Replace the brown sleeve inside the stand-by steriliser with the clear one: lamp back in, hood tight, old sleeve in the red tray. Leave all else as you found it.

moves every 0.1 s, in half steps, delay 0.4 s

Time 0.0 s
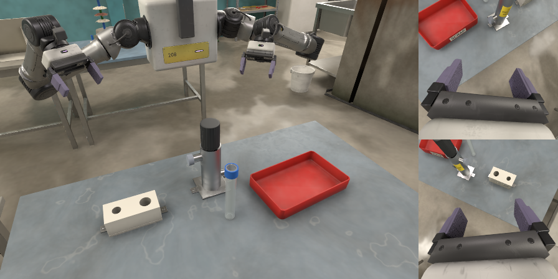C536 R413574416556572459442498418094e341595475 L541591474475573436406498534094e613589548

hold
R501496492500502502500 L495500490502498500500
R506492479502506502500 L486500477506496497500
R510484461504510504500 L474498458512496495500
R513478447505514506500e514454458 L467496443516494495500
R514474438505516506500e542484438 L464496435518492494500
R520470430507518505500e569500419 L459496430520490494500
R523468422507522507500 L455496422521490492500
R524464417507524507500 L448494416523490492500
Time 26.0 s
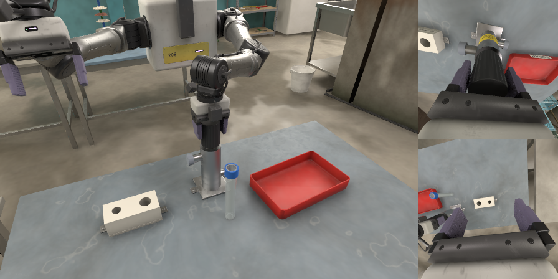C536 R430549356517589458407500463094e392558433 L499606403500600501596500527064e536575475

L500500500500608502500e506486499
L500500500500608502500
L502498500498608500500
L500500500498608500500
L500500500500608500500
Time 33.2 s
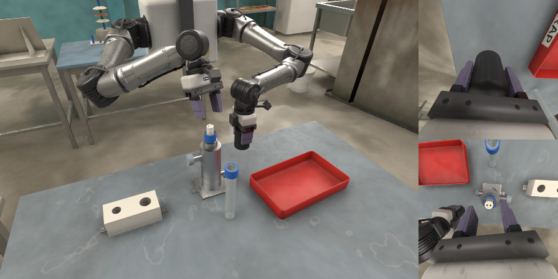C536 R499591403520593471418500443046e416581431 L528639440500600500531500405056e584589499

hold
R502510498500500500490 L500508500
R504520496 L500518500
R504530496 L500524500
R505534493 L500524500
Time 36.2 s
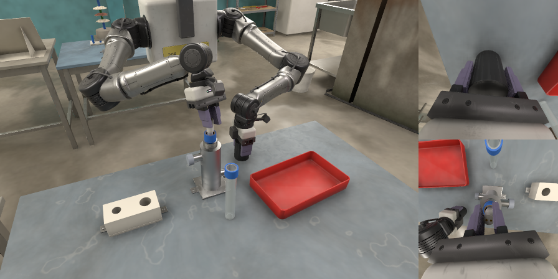C536 R501596401520593471418500443019e418583431 L529651440500600500531500405056e583596501

R500426498e498426498 L500448498e504496498
R500428500e500430502 L498438500502500500485e507470493
R500424502e502428504 L496426496502504498500e502446484
R500428498e503432508 L495428492503508492500
R500426498e507438509 L485436487505516486500
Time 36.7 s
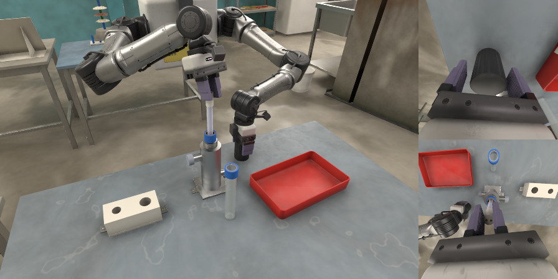C536 R501575401520593471418500443019e420567430 L529647440500600500531500405077e584594501

R494430499e503438512 L476444480504524480500
R470458485500506500500e479456508 L474448478504526476500
R445490469500512500500e456486502 L474450478504526476500
R426520459500516500500 L472450479502526476500e452432462
R417542456500518500500 L472452477502526476500e453416466
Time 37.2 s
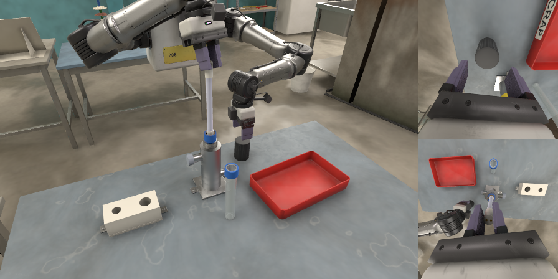C536 R501555400520594471418500443019e421549431 L527629439506600502524500403070e582583496

R415550454500518500500 L476448476500526476500e447416471
R417548454500518500500 L476450476498526476500e446418477
R417550454500518500500 L474454476498528476500e446428483
R415548454500518500500 L473456474496528474500e444442485
R415550454500516500500 L473464474494526476500
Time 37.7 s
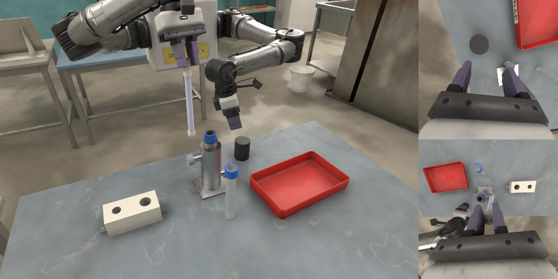C536 R486554392517594469412500453019e409546432 L520615433529596500499500400062e569567485

R415550454500516502500 L473474474492526477500
R417548454500518502500 L473482474492526477500
R417548454500518500500 L473490474492526477500
R415548454500518500500 L471494475490526479500
R419550455500518500500 L470498475488526479500
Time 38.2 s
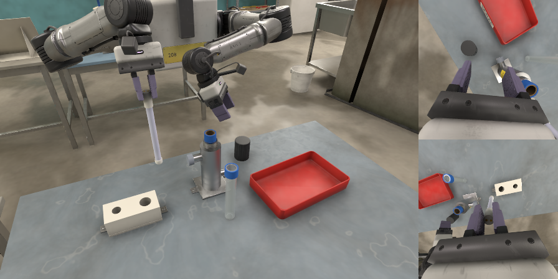C536 R462568379512593466405500468019e392555433 L512602426549586487474500403062e555549480

R437554466498514500500 L471496473486528479500
R456556476498510500500 L471496473486528479500
R477546488 L471496475486526479500
R494532497 L470496475484526481500
R500516500 L472496477484524483500
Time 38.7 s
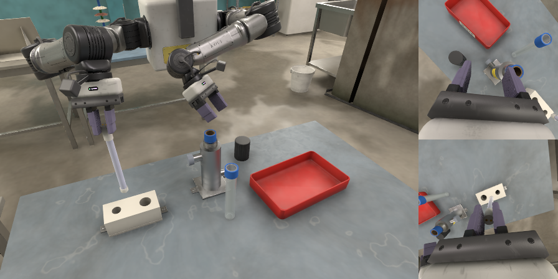C536 R440582366505594465401500485019e381562436 L505600419561572466451500413062e543546478

L476498478487522487500e484502498
L482496484489516491500e492508497
L489498491493508495500e494504499
L496500496498504498500
hold
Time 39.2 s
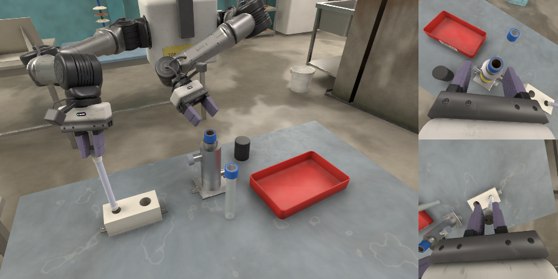C536 R433593363504593464401500489019e377567438 L497599412561554442431500428062e534544477

hold
R502502500 L505506493498500500490
R502504502 L511514487
R502506502 L517520484
R502504502 L518524480
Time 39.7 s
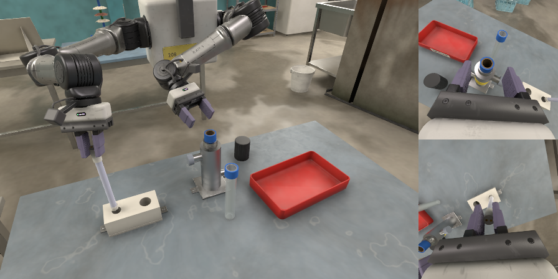C536 R433592363504593464401500489019e377566438 L494598409558548434425500434062e533545476

R500506502 L518526478
R500508500 L518524480
R500508500 L515520485
R500506500 L511512489
R500504500 L505506493
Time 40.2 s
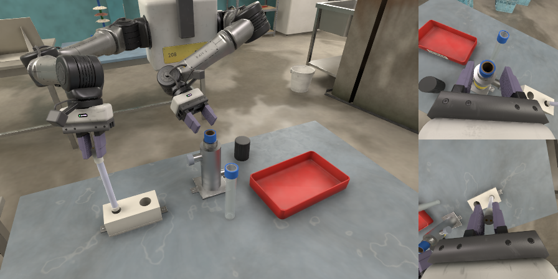C536 R434593363504593464401500489019e377567438 L497602406558547434425500434052e534548476

hold
hold
L498500502500500498460
L498500502500500498460
L500500500500500500460
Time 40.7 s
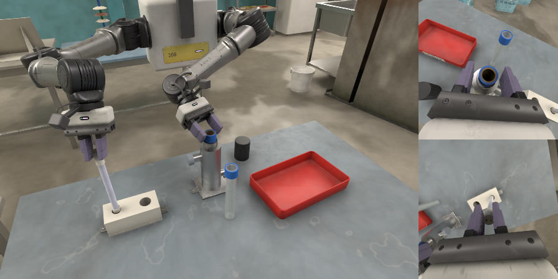C536 R434595363504593464401500489019e377568438 L501607402558547434425500434052e535551475

hold
L500500500500500500460
L500500500500500500465
hold
hold
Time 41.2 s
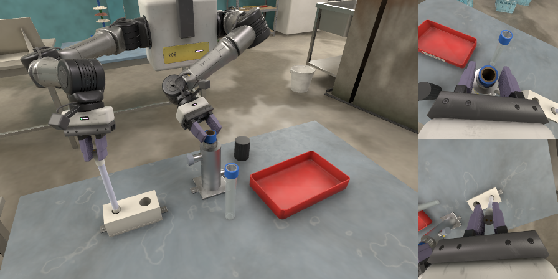C536 R434595363504593464401500489019e377568438 L501607402558547434425500434043e535551475

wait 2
R498514500 L500482500
R498528500 L500462500
R500540500 L500442500
R500544498 L500428500
R500536500 L500422500e503450512
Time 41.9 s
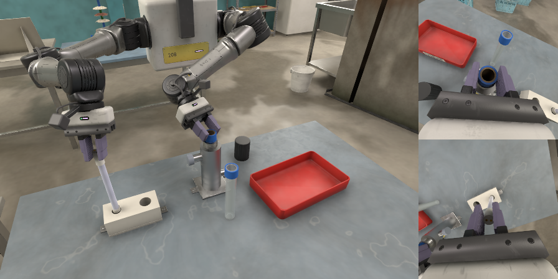C536 R434595363504593464401500489019e377568438 L501607402558547434425500434034e535551475

R500522500 L500422498e503452514
R500516500 L500424498e503456514
R500512498 L500424500e503460514
L500422500e503458516
R500502500 L500424500e501460516
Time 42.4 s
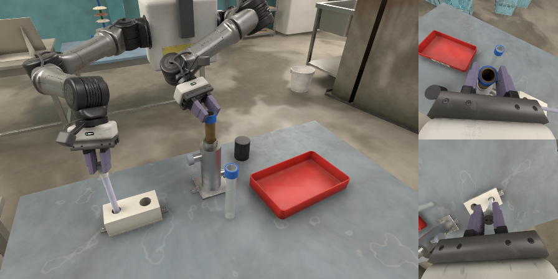C536 R434605363504593464401500489019e376572439 L501589402558547434425500434034e536542477

L502424500e500462516
L504426500
L516438502505494506500
L531456507509486511500
L545482508513480515500
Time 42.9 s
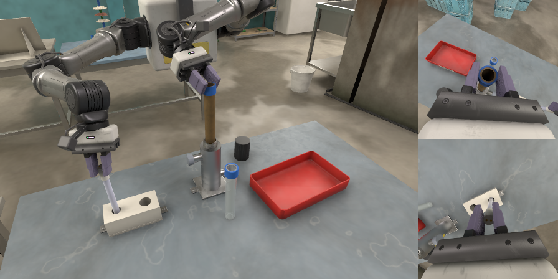C536 R434607363504593464401500489019e376573439 L501568402558547434425500434034e537530481

L553504511518476518500
L557514511518474520500
L557514511516472521500
L557514511516472523500
L555514513514474523500e528510503
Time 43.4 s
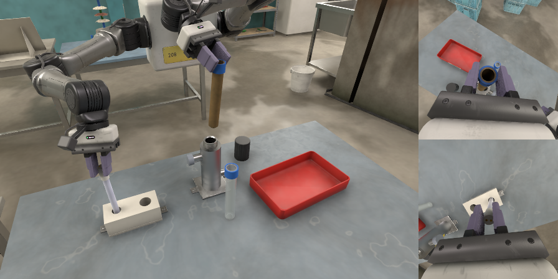C536 R434607363504593464401500489019e376573439 L508556403560558445433499426034e540525484

L555512511512474523500
L555512511512474523500
L555512511510474525500
L553512511508474525500
L553514509509474527500
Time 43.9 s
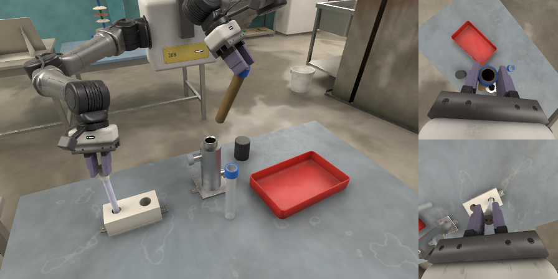C536 R434607363504593464401500489019e376573439 L524560407557577470454499411034e548528484

L553518509509472527500
L551526509506474526500
L553542509502474526500
L553558509503474528500e551536513
L553574507503474528500e552542515
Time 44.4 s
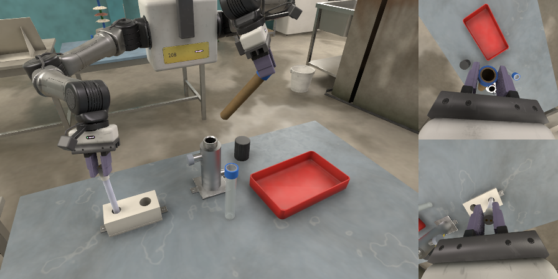C536 R434607363504593464401500489019e376573439 L539564409540591491478500402034e557534485

L551584507500474526500
L551590507498474526500
L551592507497474528500
L551594505495474529500
L551592505492474527500
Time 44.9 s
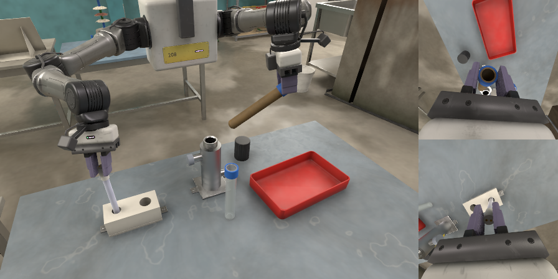C536 R434607363504593464401500489019e376573439 L554579411517599501503500400034e569543488

L553592505492474525500e543560530
L553592503492474525500e535554531
L553592503490474525500
L553592503488474525500
L553588503486474525500
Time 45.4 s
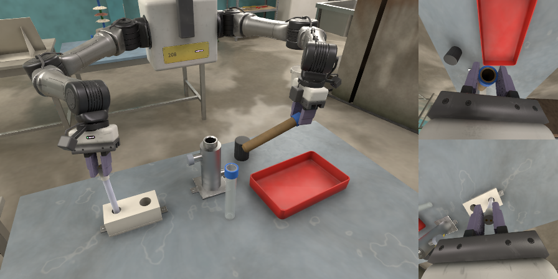C536 R434607363504593464401500489019e376573439 L568605413491600497529500404034e583561494

L551584503486476521500
L544576502488478519500
L532554501491484513500
L520532500495490509500
L510514499496496504500
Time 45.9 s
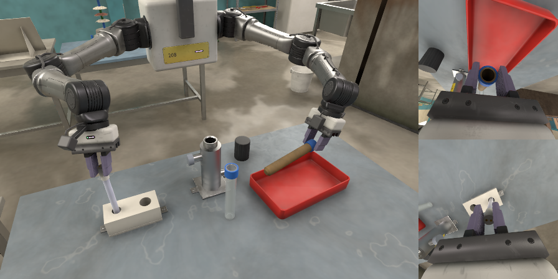C536 R434607363504593464401500489019e376573439 L582630414470594482552500414034e591578503

hold
hold
R500502500500500500514 L500512502
L500528502e494506497
L500544502500498500500
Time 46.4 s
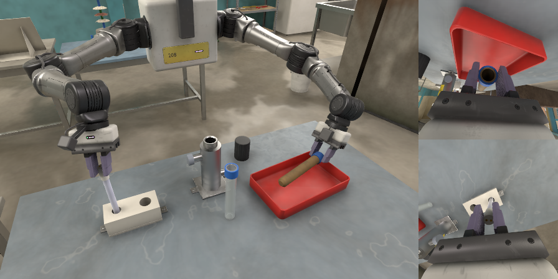C536 R434607363504593464401500489019e376573439 L589641414464589473560500420034e592588506

L500548502
L500544502
R500496500500500500508 L498532500
R500480504 L500522498
R503464508500500500521 L500514500
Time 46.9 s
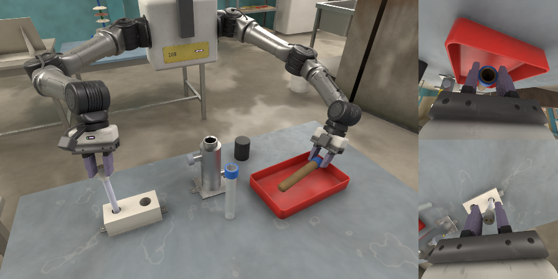C536 R434608363504593464401500489032e376573439 L589648414464589473561500421034e591589506

R511448513500498500500 L500506500
R530444515500494500500
R565466512500490500500
R597492507500484500500
R613506507498482500500
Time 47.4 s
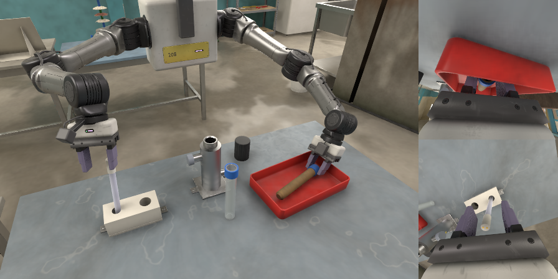C536 R434602365504593464401500489054e376571439 L589655415465589473561500421034e588594505

R613508507498482498500
R611510506500482498500
R611510504498482500500
R613510505498482500500
R613508507498482498500
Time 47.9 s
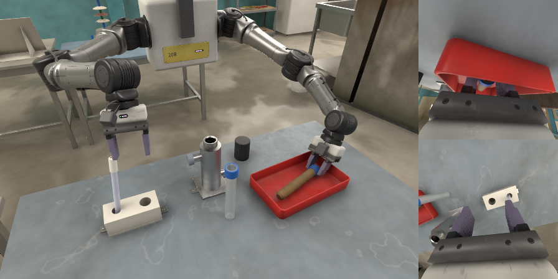C536 R457597368508593464403500476062e387569434 L589655414465589473561500421034e588594505

R611508506498480498500
R609510506498480498500
R603510506498484498500
R593508505500486500500
R569504504500488500500
